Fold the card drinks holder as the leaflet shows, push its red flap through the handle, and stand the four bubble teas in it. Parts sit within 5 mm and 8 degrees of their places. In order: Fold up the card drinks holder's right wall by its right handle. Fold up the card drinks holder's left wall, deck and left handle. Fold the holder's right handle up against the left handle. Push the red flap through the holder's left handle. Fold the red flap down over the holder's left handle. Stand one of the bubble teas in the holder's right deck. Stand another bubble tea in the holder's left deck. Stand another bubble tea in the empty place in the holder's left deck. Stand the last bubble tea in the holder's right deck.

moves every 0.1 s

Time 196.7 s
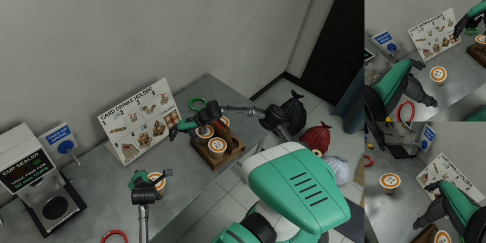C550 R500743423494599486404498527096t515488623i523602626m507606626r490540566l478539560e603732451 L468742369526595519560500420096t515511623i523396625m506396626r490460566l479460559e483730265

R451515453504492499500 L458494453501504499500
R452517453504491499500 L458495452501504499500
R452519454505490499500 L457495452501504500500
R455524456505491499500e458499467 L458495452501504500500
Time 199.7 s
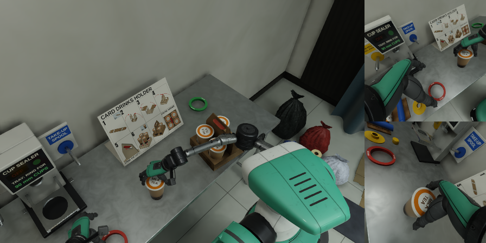C550 R471777392499600495400500508095t515487623i524596625m507599625r490540566l478539560e572742432 L431737327529594519554500416096t515511623i523396625m506396626r490460566l479460559e490732257

Rt500512503i500499501m500498501r500500499l501501499
Rt500521505i499494502m499496501r500500497l501500497
Rt501527504i499487502m499492500
Rt500523503i499485502r500500497l501500497
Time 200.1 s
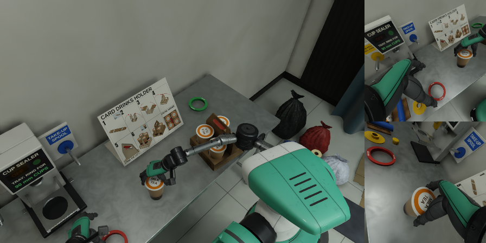C550 R471776392499600495400500508088t515495625i524599625m506595626r490540564l479539557e572742431 L431737327529594519554500416096t515511623i523396625m506396626r490460566l479460559e490732257

Rt500525502i499480501m500488499r500500497l501500497
Rt500523502
R501500501r500500497l500500498
Ri498484501r500500497l500500498
hold
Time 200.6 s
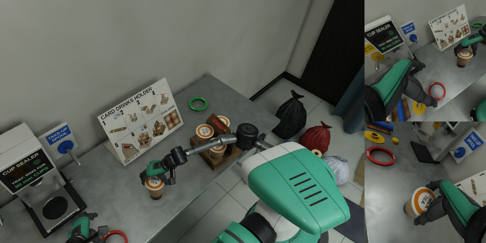C550 R471776392499600495400500508083t515497625i524595625m506594625r490540559l479539554e572742432 L431737327529594519554500416096t515511623i523396625m506396626r490460566l479460559e490732257

hold
R500498500r500501498l500501499e500495500
R500496500
R500494500
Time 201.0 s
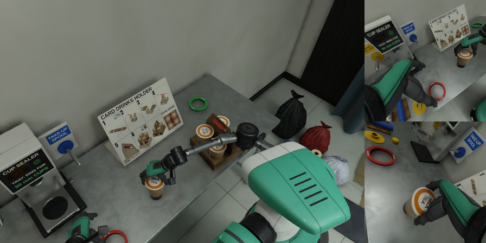C550 R471776392500600495400500508083t515496625i524595625m506594626r490541557l479540552e572741432 L431737327529594519554500416096t515511623i523396625m506396626r490460566l479460559e490732257

R500492500
Ri499485502r499501499l500501499
hold
R501496499
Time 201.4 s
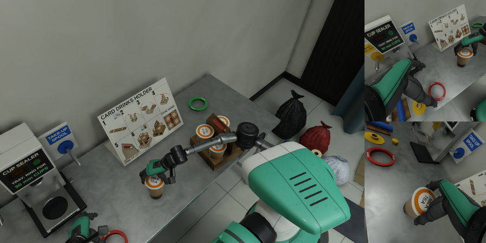C550 R471775393500600495400500508083t515496625i524596625m506594626r490542556l478541551e572740432 L431737327529594519554500416096t515511623i523396625m506396626r490460566l479460559e490732257

Rr500502499l500501500
R501496500
R500493500
R500488500
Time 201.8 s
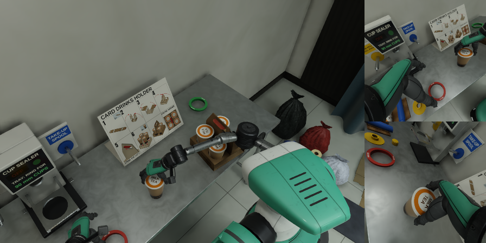C550 R471774393499600495400500508083t515496625i524596625m506594626r490543556l478542551e572740432 L431737327529594519554500416096t515511623i523396625m506396626r490460566l479460559e490732257

R500481499
R501474500
R504461502
R508449505500501500500
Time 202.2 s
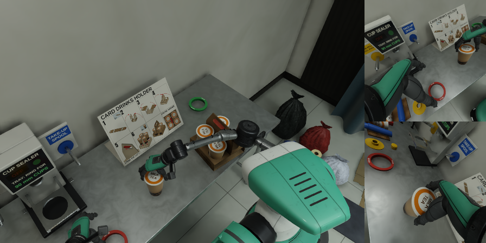C550 R472764393499600495400500507083t515496625i524596625m506594626r490543556l478542551e571735431 L430737327529594519554500416096t515511623i523396625m506396626r490460566l479460559e490732257

R514445510500504500500e506473505
R520447514500507500500e510473508
R525451517500512500500e514476510
R529454520500515500500e517477511
